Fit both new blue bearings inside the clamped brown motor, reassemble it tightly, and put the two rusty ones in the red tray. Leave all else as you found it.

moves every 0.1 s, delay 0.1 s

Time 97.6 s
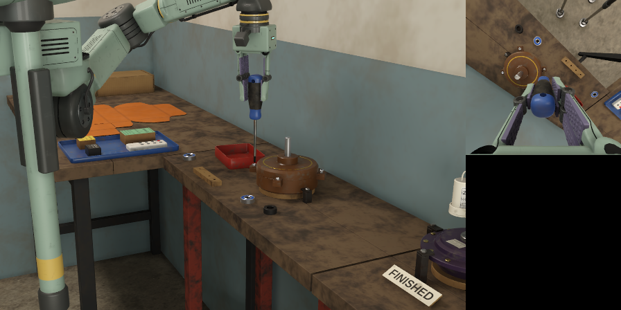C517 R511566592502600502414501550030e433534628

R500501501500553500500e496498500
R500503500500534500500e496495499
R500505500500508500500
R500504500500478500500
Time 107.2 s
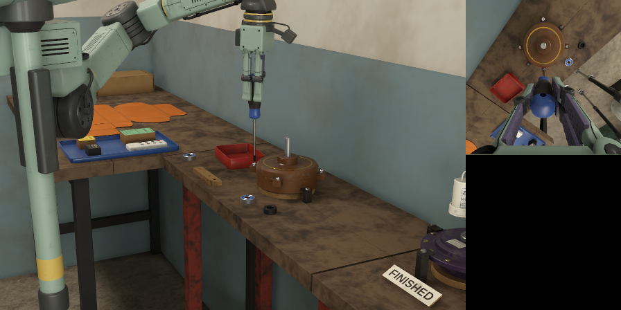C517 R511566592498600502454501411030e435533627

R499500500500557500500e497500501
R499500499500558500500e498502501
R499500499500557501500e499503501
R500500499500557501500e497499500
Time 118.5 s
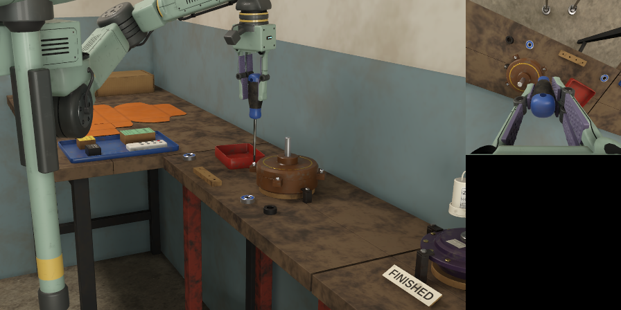C517 R511566592502600501434501575030e432534628

R500503500500535500500
R500505500500508500500
R500504499500478500500e494490497
R500502499500454500500e493484495
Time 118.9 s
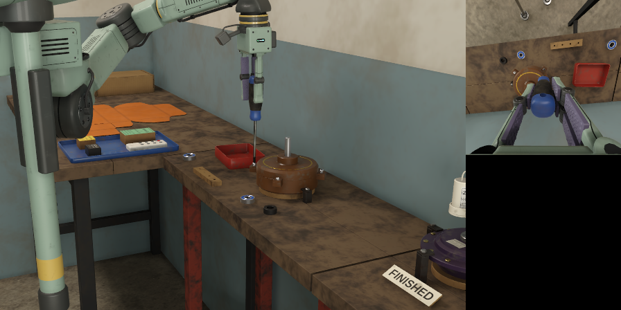C517 R511567592503600500464501593030e431534628

R500501499500444500500
R501501500500442500500
R501501500500442500500e500490495
R501501500500441500500e505502500
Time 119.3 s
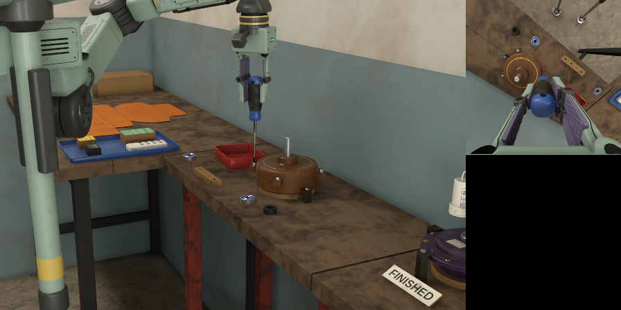C517 R511567592502600502407501537030e428526625

R501501500500442500500e504500499
R501501501499441500500e504501500
R500501501500442500500e502499499
R500501501500443500500e502501500
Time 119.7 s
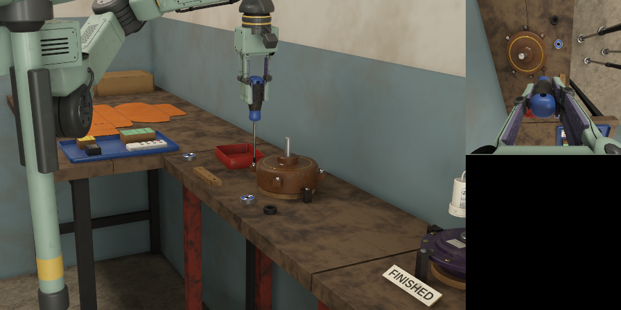C517 R511567592500600503412501452030e430526625

R500501501500443500500e502501500
R501501501500441500500e501500500
R501501501500443500500e501502501
R500501500500442500500e499499500
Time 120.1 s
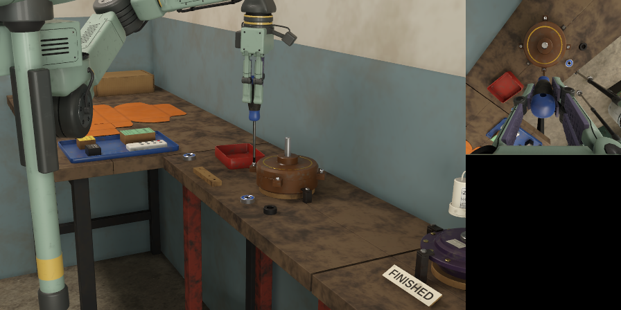C517 R511567592498600502478501402030e431525624

R500501500500441500500e499501501
R500501500500442500500e498501501
R500501501500442500500e497501501
R499501501500442500500e496501501
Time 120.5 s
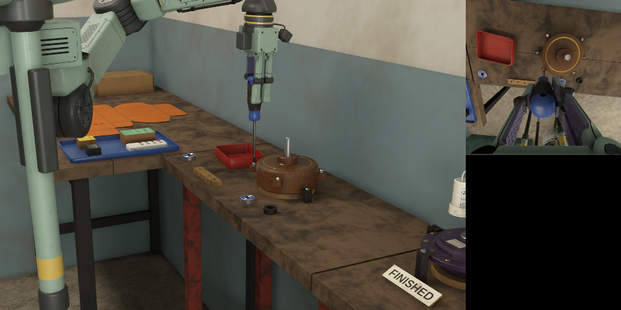C517 R511567592497600499561501421030e431525624

R499501500500443500500e496501501
R499501500500442500500e497503502
R499501500500442500500e496502502
R500501500500446500500e498506504
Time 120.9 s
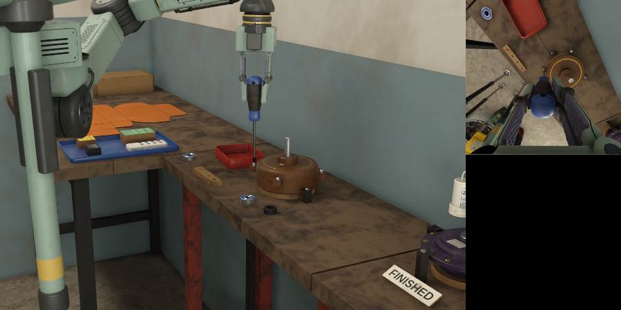C517 R511567593499600497600501495030e429526625

R500501500500467500500e501508504
R500501500500487500500
hold
hold
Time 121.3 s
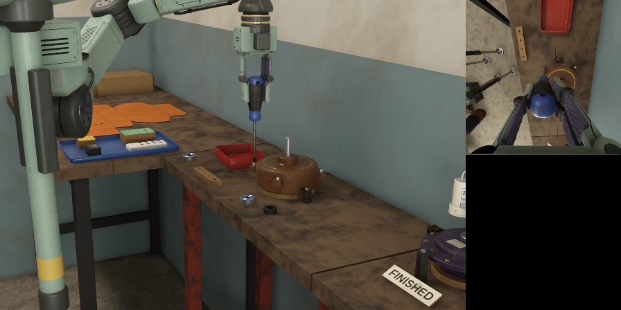C517 R511567593500600497593501535030e429527626

R500500500
R500499500
R500498500
R500497500
R500497500
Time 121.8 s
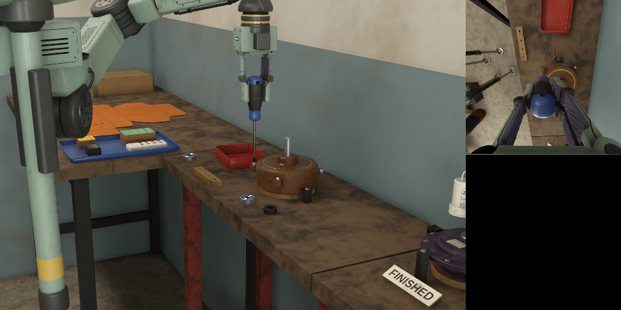C517 R511567593500600497594501535030e429527626

R500497500
R500497500
hold
R501498500
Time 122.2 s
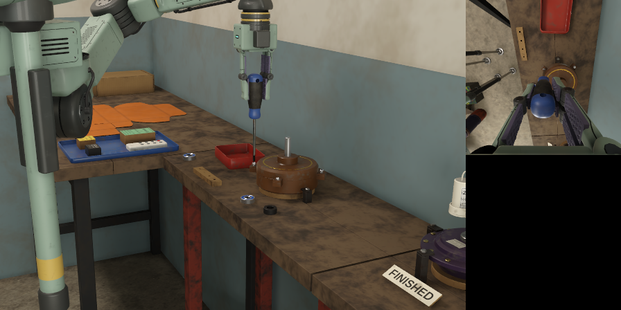C517 R511566593500600497594501535030e429527626

R501497500
R500492500
R500487500500504500500
R500486500500523500500
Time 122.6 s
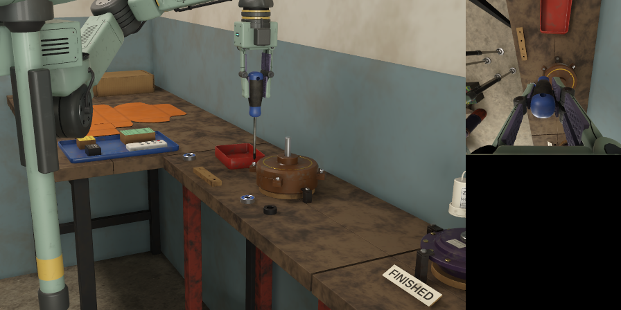C517 R511564593500600497594501535030e429526625

R501490499500543500500
R504495493500553500500e521519504
R508498484500555500500e526515500
R513500472501555500500e527501492
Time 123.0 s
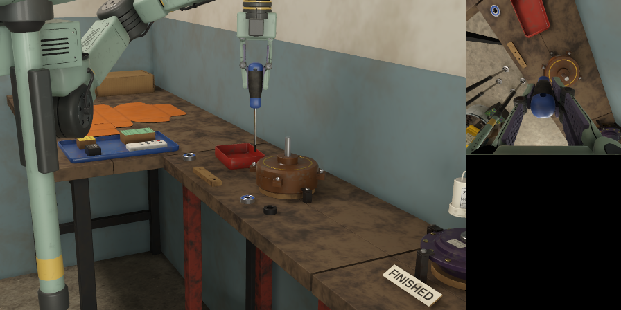C517 R511559591499600497599501483030e434530626

R517500464501554500500e532500488
R518500460500554500500e536503486
R518501461499555500500e532497483
R514500469500554500500e526499486
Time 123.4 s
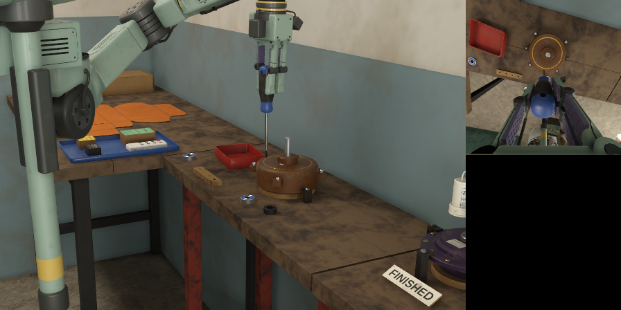C517 R518559577497600500554501416030e449531621

R510499478500554499500e517497489
R505500489499554500500e509501495
R501500497499554500500e501499499
R500500500499554500500
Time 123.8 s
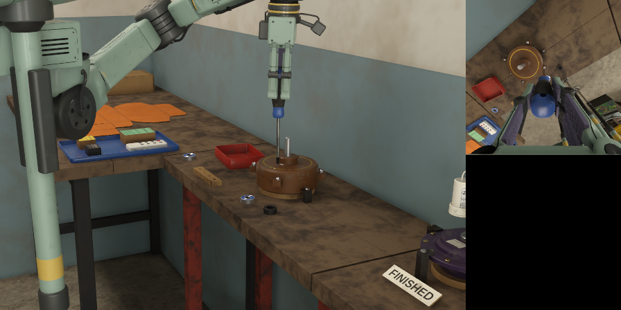C517 R523559567498600502475502403030e457530616

R499499500500554500500e499499500
R500500499500553500500e499500500
R499499499500553500500e497498501
R499500500500554500500e499502502
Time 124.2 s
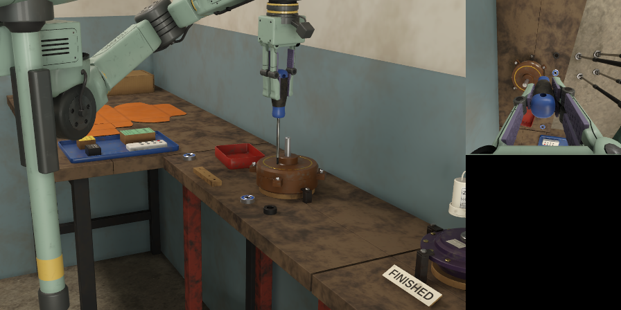C517 R523559567500600503413501451030e457531617

R499500500500554500500e497500502
R499500500500555500500e497501502
R499499500500555500500e496499502
R500500500500554500500e499502502
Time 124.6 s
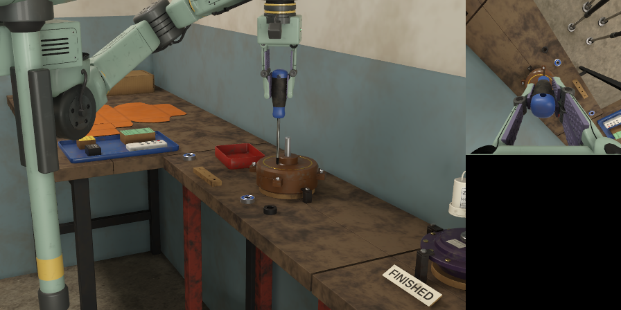C517 R523559567502600502405501530030e455531618

R500501500500554500500e498502502
R500505500500555500500e495501503
R499509501500555500500e498506504
R499512501500555500500e498508505
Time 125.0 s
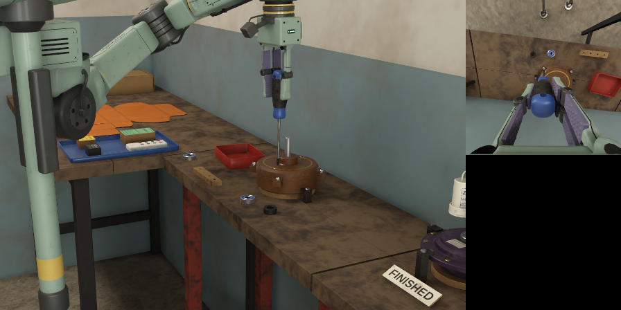C517 R522560567503600500456501590030e454532619

R500513501500552500500e499508504
R500507501500532500500e500505502
R500502500500511500500
hold
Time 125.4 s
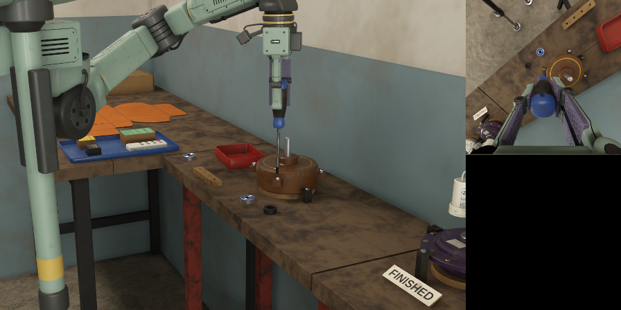C517 R522565567502600498523501597030e454535620

hold
R500502499
R501504499
R501506499
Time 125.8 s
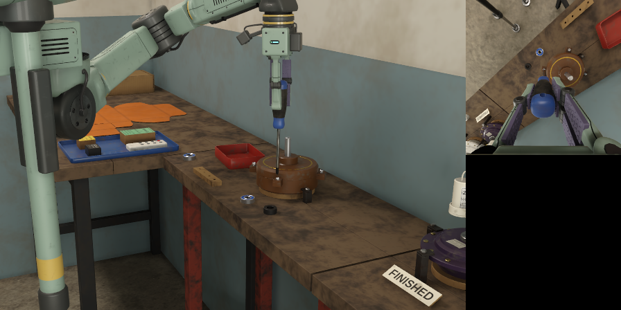C517 R522565567502600498524501597030e454535620

R500506500500497500500
R500504500500477499500
R500503499500456500500
R500502499500446500500
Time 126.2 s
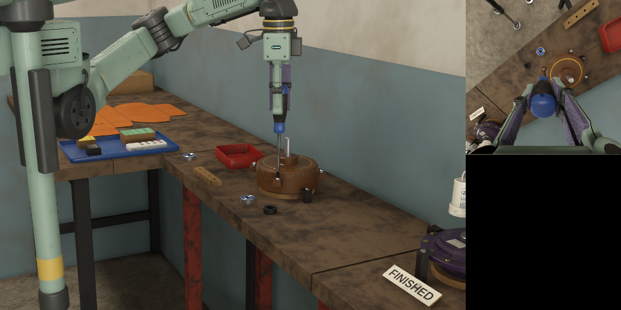C517 R522568567503600499510501600030e453535621

R500502499499444500500
R501502500499443500500e495486495
R501501500500444500500e499490495
R501501500500444500500e503499498
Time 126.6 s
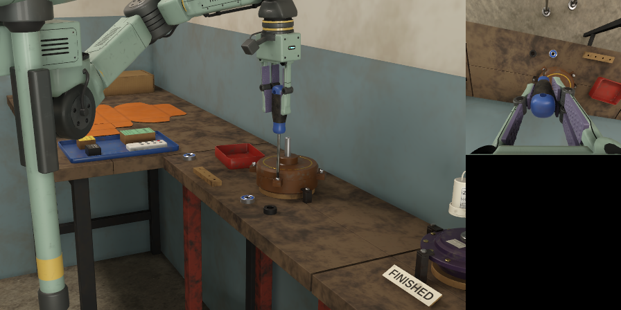C517 R523568567503600501434501575030e450527618

R501501500500444500500e504500498
R501501500500443500500e504500498
R501501500500443500500e504502499
R500501501500444500500e502500499
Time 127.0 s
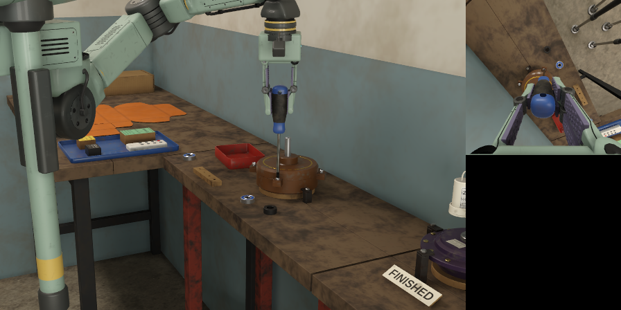C517 R523568566501600503400501500030e451526617

R500501501499443500500e502500499
R500501501500443500500e501499499
R500501501500444500500e503503500
R500501501500443500500e500499499
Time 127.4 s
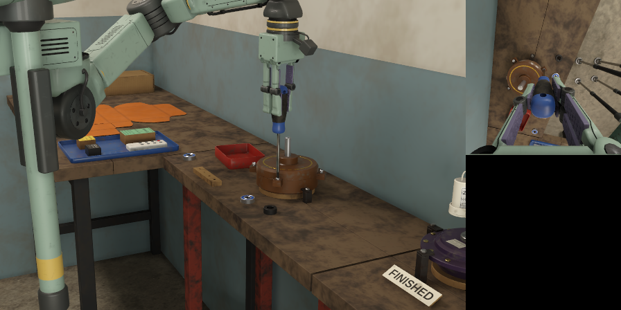C517 R523568567499600503433502426030e452525617

R500501501500444500500e500500500
R500501500500443500500e499499500
R500501500500443500500e500502501
R499501501500443500500e499503502
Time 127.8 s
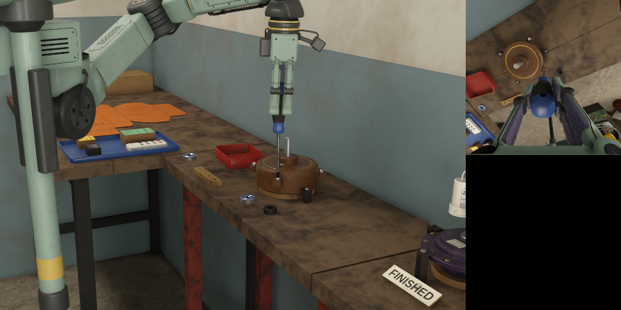C517 R523568567497600501511502401030e452525617

R499501501499444500500e498503503
R499501501499443500500e498503503
R499501500500445500500e497500502
R499501499500445501500e498502502
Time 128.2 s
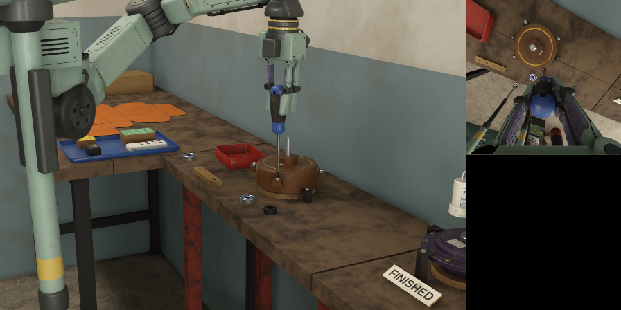C517 R523568567498600498582501443030e451526618

R499501499500447500500e496498501
R500501500499466500500
R500501500499488501500
hold
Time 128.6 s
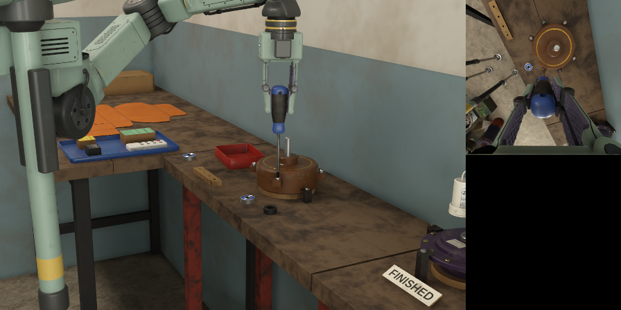C517 R523568567500600497600501509030e449525618

hold
R500498500
R500495500499504500500
R500495500500524500500
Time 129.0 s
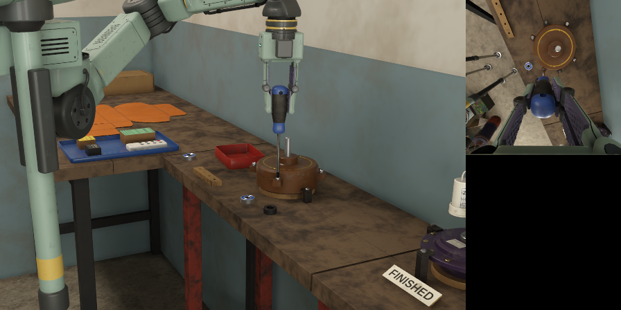C517 R523568567499600497599501511030e449525618

R500498500500546500500
R501500500500556500500
R501500500500558500500e516522502
R501500499500558500500e510511499
